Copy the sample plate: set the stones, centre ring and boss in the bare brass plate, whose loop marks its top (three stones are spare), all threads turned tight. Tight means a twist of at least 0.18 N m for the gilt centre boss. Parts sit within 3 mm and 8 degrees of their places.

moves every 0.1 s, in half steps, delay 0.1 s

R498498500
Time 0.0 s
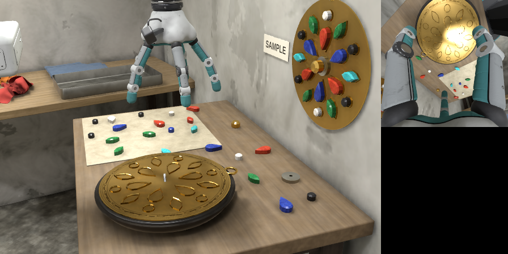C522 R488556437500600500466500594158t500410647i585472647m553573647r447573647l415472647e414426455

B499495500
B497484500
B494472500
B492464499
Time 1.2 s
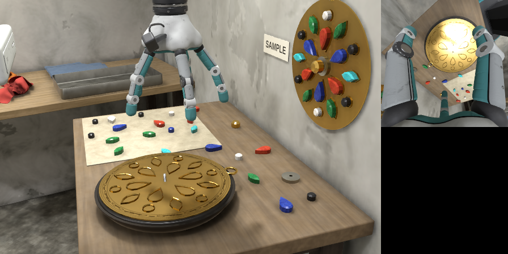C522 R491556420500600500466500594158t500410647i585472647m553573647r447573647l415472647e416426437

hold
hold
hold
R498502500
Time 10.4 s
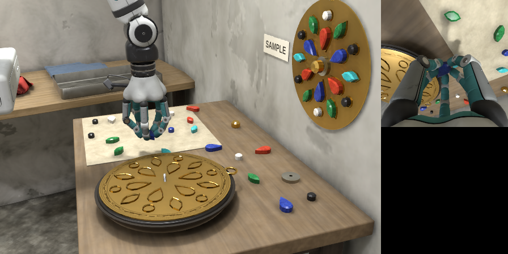C522 R471597475499600501597500526024t500481647i522494646m511516646r489519647l480493647e424446460

R554502399498580498500
R546508415498570500500r500490496l505508496
R535512437500556500500
R521514460500540500500
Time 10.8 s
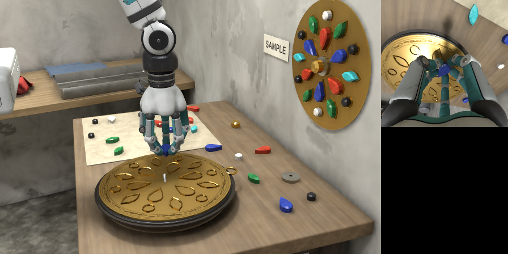C522 R483598453500600501594500467024t500481647i521493647m511516646r489518647l480493646e430448449

R508512480498524500500
R502506494498510498500
hold
hold
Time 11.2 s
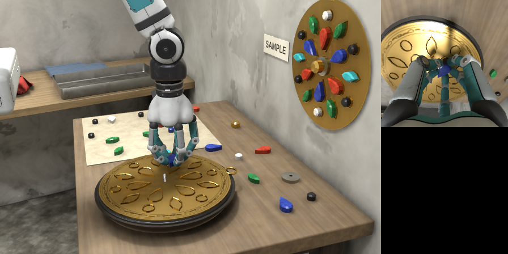C522 R487600448500600501585500448024t500481647i521493647m511516646r489519647l480493646e433451446

hold
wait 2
R498500500
Rm499492497l506507497
hold
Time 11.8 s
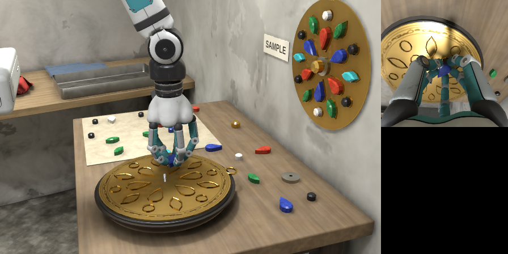C522 R486601448500600501585500448024t500481647i521493647m511516646r489519647l480493646e433451447

hold
R498500500500504502500
R498504500500506504500
R498508500
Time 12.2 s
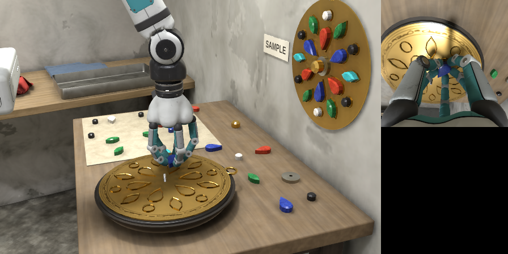C522 R486601448499600500584501446024t500481647i521493647m511516646r489519647l480493646e433451447

R498510500t500505498i494501498m499494498r501493498l504505498
R498508498t500502499i498500499m500498499r500497499l501502499
Rt500499500i501500500m500501500r499500500l499500500
Rr499501500
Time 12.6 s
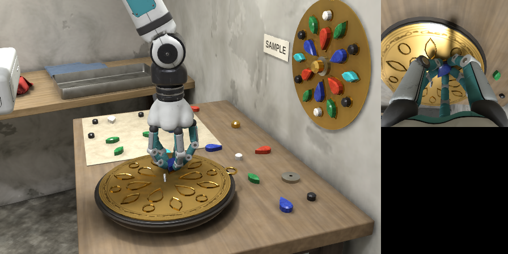C522 R486603448499600500584501446024t500481647i522493647m512516647r489519646l480492647e435453447

R500502500t500499500m501501500
Ri501500500r498502501l499501500
Rt500497500i503499500m502502500r497504501l497500500
Rt500493499i506498499m504505500r494507501l493499499
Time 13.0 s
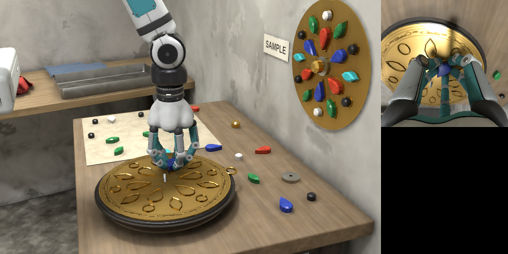C522 R486603448499600500584501446027t500479647i524493647m512517647r488519646l478492647e435453447

Ri505498499m504505500r493508501l492499499
Ri502499500r492508502l495499500
R498498498t500501500m499499500r498500501l499500501
Rt500504500i497501501m497496500r502496500l503501500
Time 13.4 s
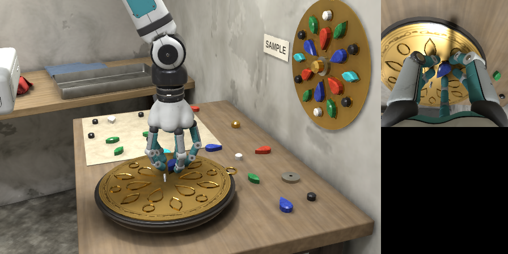C522 R486603448499600500584501446042t500472646i527492646m516522647r481526647l471491646e435453447

Rt500504500i496501500r504495499l505502500
R500498498t500505500i495501500m497496500r504495499l505502500
Rt500504500i495501500m497496500r503495500l504502500
Rt500504500i495501500m497496500r503496500l505502500
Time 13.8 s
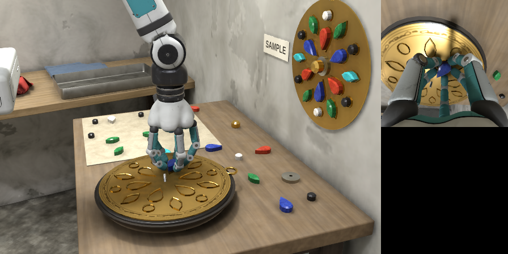C522 R486603448499600500584501446030t500478646i523493647m513518647r485521646l476492647e435453447

Rt500504500i495502500m497495500r503496500l505501500
Rt500501500i498501499m499498499r501498499l501500499
Rt500503498i494502497m496495496r504495497l506502497
Rt500505497i491503495m495493495r505492495l508503495
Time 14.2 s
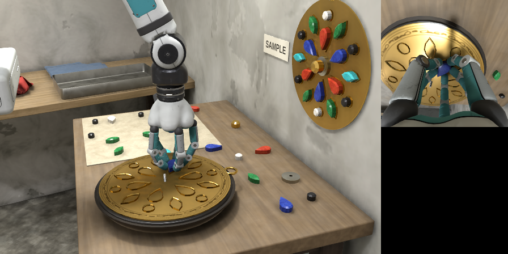C522 R487603448499600500584501446026t500480647i521493647m511516648r486519647l478492647e435453447

Ri492503496
Rr503493497l507504497
Rl506504497
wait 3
Rt500504498i493502497m497494497r502493497l506504497
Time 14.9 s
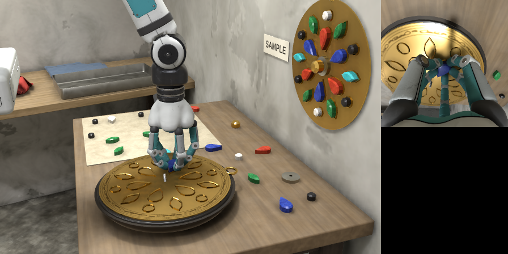C522 R487603448499600500584501446024t500480646i520493647m511515647r487519647l479493646e435453447

Rt500502499i497501499m499497499r501497499l503502499
Rt500499500i501500500m500501500r500501500l499500500
hold
Rt500499500m500501500r499501500l499500500
Rt500499500i501500500m501500500l499500500
Rt500498500i502499500m501501500r498501500l498499500
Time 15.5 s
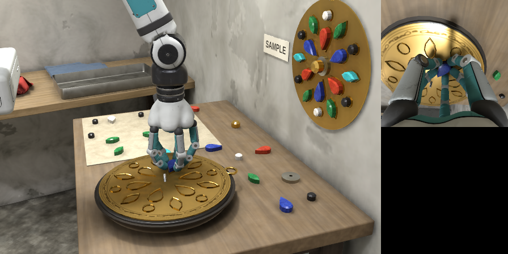C522 R486603448499600500584501446027t500479646i522493647m511517647r487520647l478492647e435453447

Rt500494500i505498500m504505500r496504500l495498500
Rm504506500l495499500
Rt500496500i503499500r498502500l497500500
Rt500498500m502502500r500499500l500501500
Rr500499500
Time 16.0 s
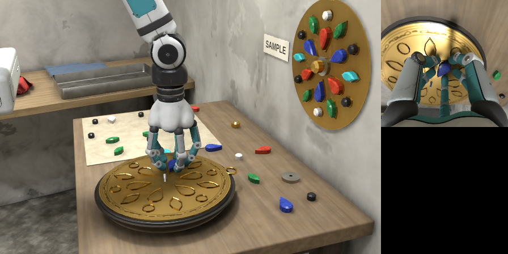C522 R486603448499600500584501446038t500474646i526492647m515521647r484524647l473491647e435453447

Rl501500500
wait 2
R498488500
R498476502
R494466522500496500500
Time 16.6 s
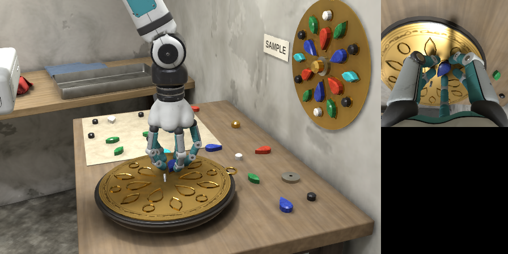C522 R486603448499600500584501446040t500472646i527491647m516522647r484523647l474491647e435452447

R491462548500492500500
R486468580500488498500
R482478604500484500500
R479488614500484500500
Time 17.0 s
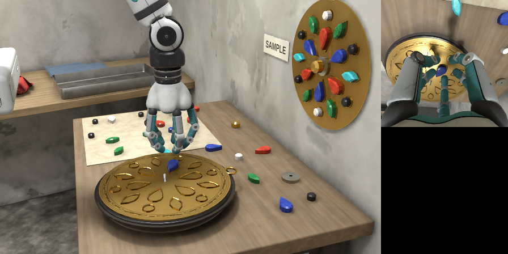C522 R485595459499600500587501451040t500472646i527491647m516522647r484523647l474491647e429448452

R481494616502484500500
R481498616502482500500
R479504616502482500500
R479508616502482500500
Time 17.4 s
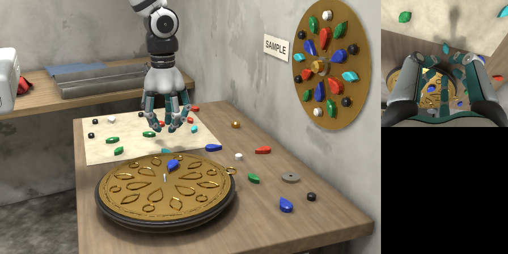C522 R481593481499600500592500461040t500472646i527491647m516522647r484523647l474491647e426448464

R481510616502484500500
R481514614502484500500
R481518612502482500500
R482524608502482500500
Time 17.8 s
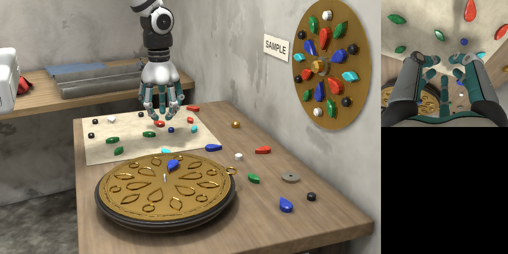C522 R476596511500600499597500475040t500472646i527491647m516522647r484523647l474491647e425452477

R482530600502484500500
R486534580502486500500
R491536554502488498500
R495530528502492498500
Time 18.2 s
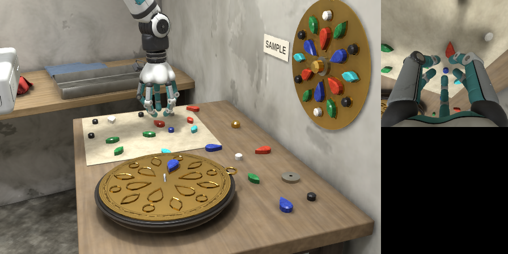C522 R472602531500600499599500486040t500472646i527491647m516522647r484523647l474491647e426460490

R498518510502494500500
R498508500
hold
hold
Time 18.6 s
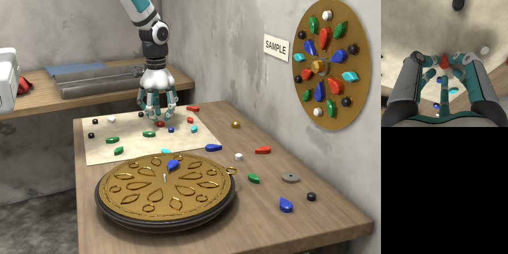C522 R471608537500600500600500492040t500472646i527491647m516522647r484523647l474491647e427464494

hold
hold
hold
R500496496
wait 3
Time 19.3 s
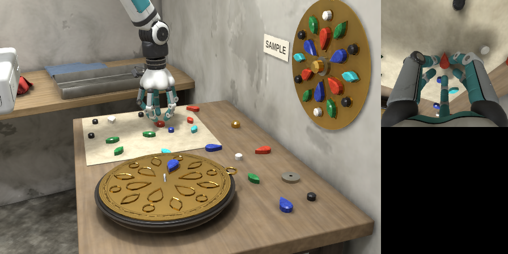C522 R471608537500600500600500492040t500472646i527491647m516522647r484523647l474491647e427464494

R498512498
R500524500
R500526500
R498518498t500501500i498501500m499498500r501498500l501501500
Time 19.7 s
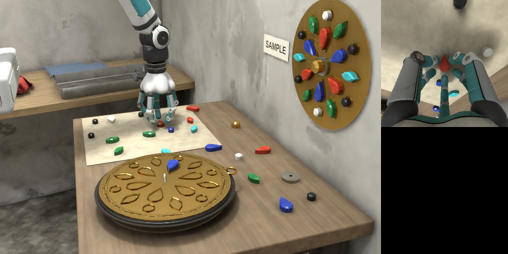C522 R471611537500600500600500492040t500472646i527491647m516522647r484523647l474491647e428466495

R498510498t500504500i495502500m497495500r503495500l505502500
hold
Rt500504501i494502500m496495500r503495500l505501500
Rt500504501i494501500m496495500r504495500l505501500
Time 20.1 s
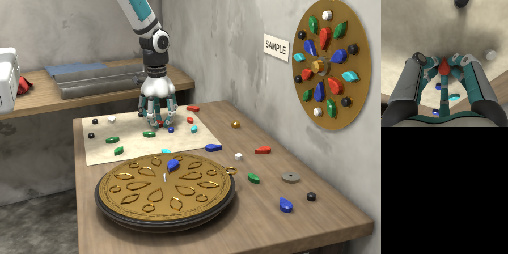C522 R471614537500600500600500492032t500476646i523493647m514519647r486519647l477493647e429468496

Rt500500499i499500499m496495499r501499499l505501500
Rt500499499m496495499l505502500
Rt500504499i495501498m498497499r503496498l502501499
R498488498t500508498i490503497m496494497r506492497l506502497
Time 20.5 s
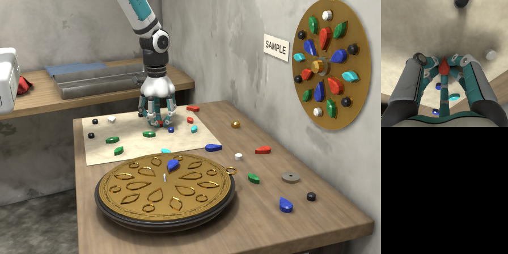C522 R471614537500600500600500492028t500476647i522493647m511515647r486519647l481493647e429468496

R498474494500502500500t500509497i489503496m495493495r507491496l508503495
R500458478500508500500
R501448454500514500500
R504448422500522500500i490501496
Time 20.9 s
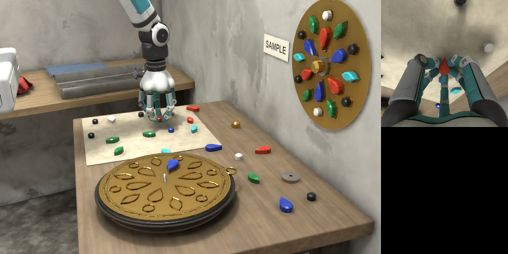C522 R472607534500600500599500488026t500477647i521494647m511515647r487518647l481493647e427464493

R504454396500526500500
R505462382500528500500
R505470378500530500500
R507478378500530500500
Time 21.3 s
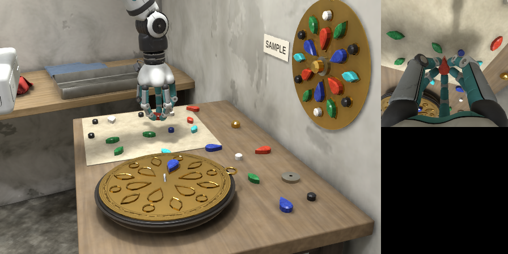C522 R473598511500600500595500468026t500477647i521494647m511515647r487518647l481493647e425453480

R505482376498530500500
R505484376498530500500
R505486376500530500500
R505490374498530500500
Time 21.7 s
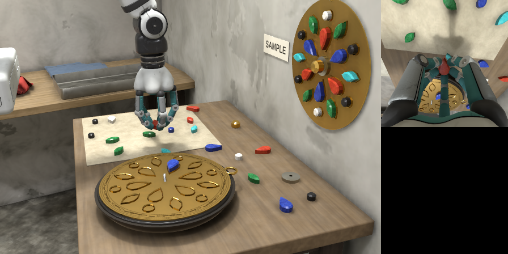C522 R475594484500600501585500447026t500477647i521494647m511515647r487518647l481493647e423446465

R507492374498530500500i490500496m494493496r505491496l507504496
R507494376498530500500
R505498374498530500500
R505502374498528500500
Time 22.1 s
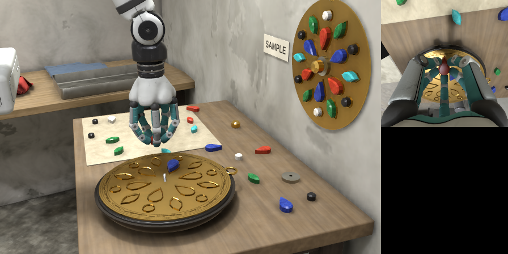C522 R476593456500600501570501428026t500477647i520494647m511515647r487518647l481493647e423444452

R507506376498528500500
R507512380498530500500
R507516386498530500500
R506522408498526500500
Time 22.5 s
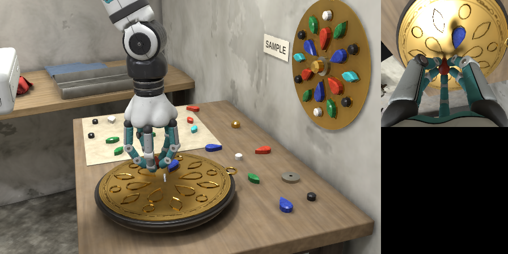C522 R478595429500600501552501414026t500477647i520494647m511515647r487518647l481493647e425445439

R502526432498520500500
R501524462498514500500
R500520484498508500500i490499496l507505496
R500510494498504498500
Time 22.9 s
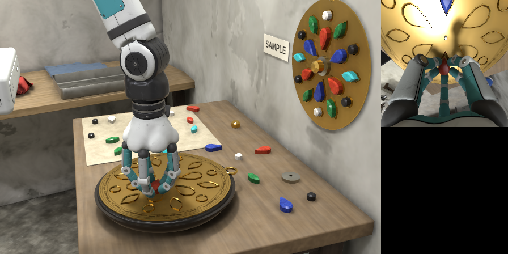C522 R479601417500600501539501408026t500477647i520494647m511515647r487518647l481493647e429450431

hold
hold
hold
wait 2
R498498502
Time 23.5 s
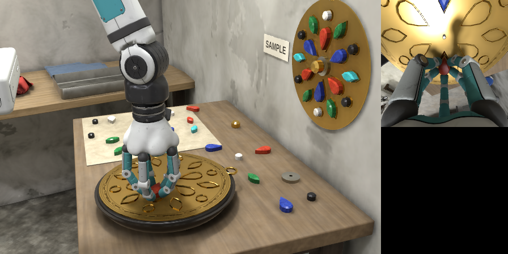C522 R479602416501600500538500408026t500477647i520494647m511515647r487518648l481493647e430450430

hold
R498500502
hold
R498498500
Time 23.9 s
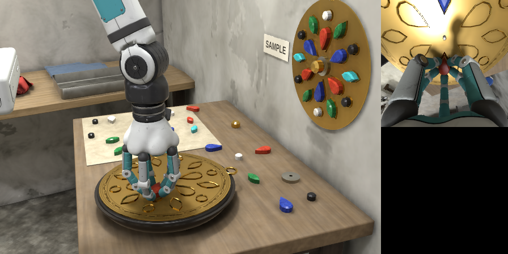C522 R479602417501600500538500408026t500477647i520494647m511515647r487518648l481493647e430450430

hold
R498498498500498500500
R498500498500496498500
R500502498500496498500
R498504498
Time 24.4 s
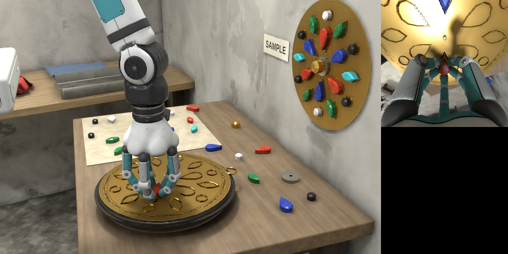C522 R479602416501600500540500408026t500477647i520494647m511515647r487518648l481493647e430450430

R498506500500498498500t500504499i495499498m497496498r503496498l504503498
R498504500t500499500i499500500m500499500r500499500l501500500
R498502500500500500500i501500500m500501500r500501500l499500500
Rm501501500r500501500
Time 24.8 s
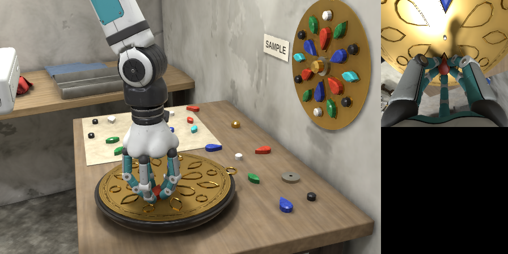C522 R479603416502600500541499409028t500476648i520494647m511515648r486518648l480493647e431451430

Rt500500499i502499500r500501499l499500499
Rt500499499m501501499r499501499
Rt500495500i507497501m503504500r497504500l495499500
Rt500494500i509496501m505507500r497504500l494499500
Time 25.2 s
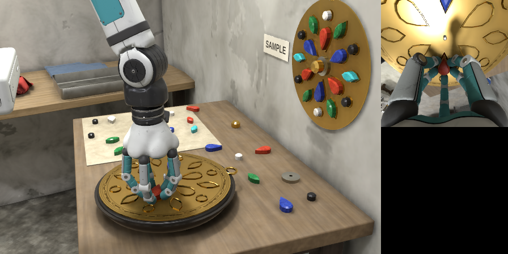C522 R479603416502600500541499409031t500475647i521494646m512516647r485520647l479492647e431451430

Rt500496500i507497500m504506500r498503499l495499500
R498498500t500500499i502499500
R498488500t500502500i499500500
R498476500
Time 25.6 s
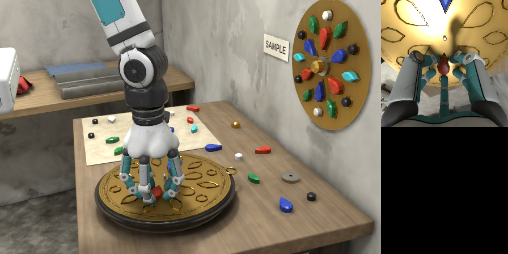C522 R479603416502600500541499409041t500471647i528491647m516522647r483523646l473491647e431451430

R506466518500510500500t500501500
R515462542502522500500r501500500
R528468573502536502500
R540478599504548502500
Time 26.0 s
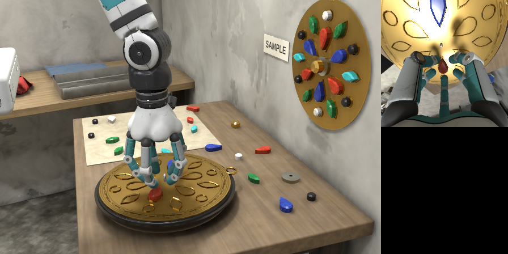C522 R481597421502600500533500406040t500472647i527491647m516523647r483523646l473491647e427448433

R547488613504552502500r500499500
R547496615504554502500
R547504617504556502500
R547508615504556502500
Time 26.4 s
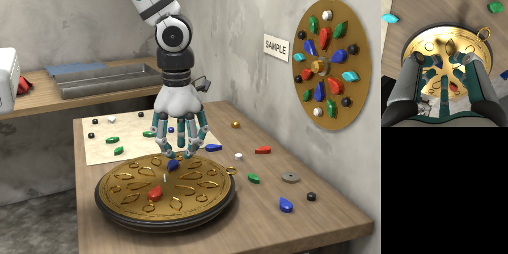C522 R492594448500600502490502401040t500472647i527491647m516523647r483523646l473491647e430449445

R545512613504554502500
R545518613504554502500
R546526609504554502500
R542532603504554502500
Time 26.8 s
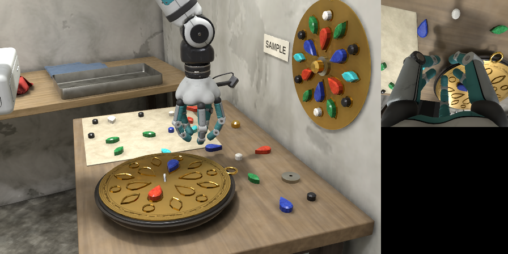C522 R503598474499600503450502414040t500472647i527491647m516523647r483522646l473491647e438456457

R534536583504550502500
R525538559502542502500
R513532532502528502500
R504522512502518500500
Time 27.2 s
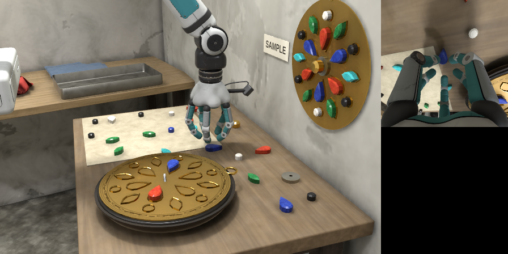C522 R509605490498600505425502434040t500472647i527491647m516523647r483522646l473491647e445467467

R500512502
hold
hold
hold
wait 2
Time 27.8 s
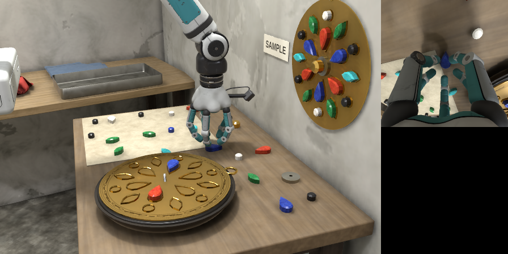C522 R510609492498600506420502440040t500472647i527491647m516523647r483522646l473491647e447469468

R500498496
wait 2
R498498498
hold
R498502498
R498514498
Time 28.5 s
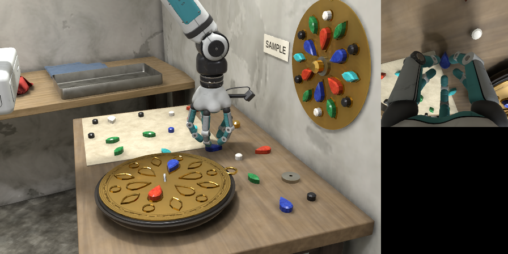C522 R510609492498600506420502440040t500472647i527491647m516523647r483522646l473491647e447469468

R500524498
R500522498500502500500
R500514498t500503500i496501500m498497500r501498500l503501500
R498508498t500505500i494502500m497495500r503497500l505502500
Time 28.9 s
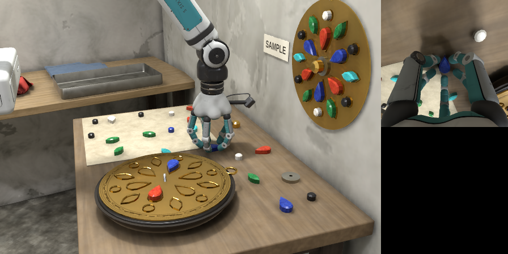C522 R510613492498600506419502441040t500472647i527491647m516523647r483522646l473491647e448472468

Rt500505500m497495500r503497500
Rt500505500i494502499m496495499r503497500l505502500
R498498498t500505500i494502499m496495499r503496500l505501500
Rt500500499i499500499r499500500l505501500
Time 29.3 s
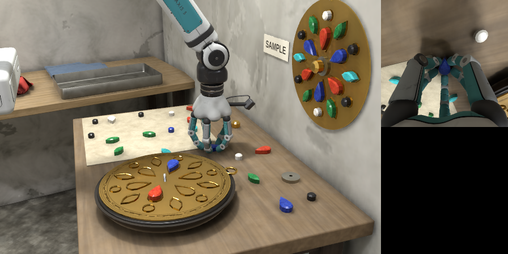C522 R510614492498600506419502441030t500477647i522493647m512517647r486520647l479493647e449473469

Rt500499499m499500500r500500499l505502499
R498496498t500504499i496501498m499498499r502497498l502501499
R498484498t500508498i491503497m496495497r506493497l506502497
R494470492500498500500t500508497i489503495m495493495r506491496l508503495
